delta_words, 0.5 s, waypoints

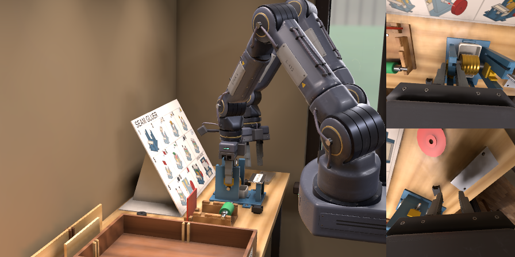R 212 481 1696, 9 98 -19, 90 0 44, 36. L 117 478 1508, 0 100 0, 27 0 96, 20. Base. Camera 552, 0 21 98, 100 -2 0

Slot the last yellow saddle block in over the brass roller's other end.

R up 1 tipaway 0 L down 2 tipaway 0 open 15 B500500500
